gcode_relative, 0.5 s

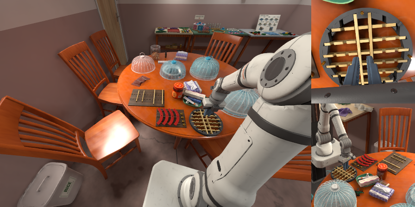R 476 -38 68, 0 0 -100, 21 -98 0, 13. Camera 0 171 597, 66 18 -73, 26 -96 0

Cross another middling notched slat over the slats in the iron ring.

G91 G1 X46.6 Y109.8 Z7.3
